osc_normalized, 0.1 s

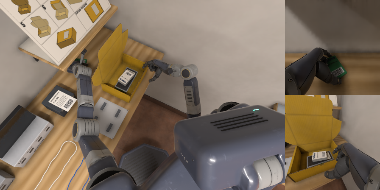R 504 -170 122, 17 55 -82, 98 -5 17, 48, tips 15 4 124, 15 89 125, 6 44 74, -10 41 66, -21 39 60. L 802 136 13, 49 -41 -77, -64 -76 0, 57, tips 15 3 124, 15 -94 126, 6 -44 65, -10 -41 58, -21 -40 53. Base. Camera 113 169 889, 33 -29 -90, -47 -88 11

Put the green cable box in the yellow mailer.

[0.000, 0.000, 0.000, 0.000, 0.000, 0.000, 0.01, 0.000, 0.000, 0.000, 0.000, 0.000, 0.000, 0.000, 0.000, 0.000, 0.000, 0.000, 0.000, 0.000, 0.000, 0.000, 0.000, 0.000, 0.000, 0.000, 0.000, 0.000, 0.13, 0.000, 0.000, 0.000, 0.000, 0.000, 0.000, 0.000, 0.000, 0.000, 0.000, 0.000, 0.000, 0.000, 0.000, 0.000, 0.000, 0.000, 0.000]
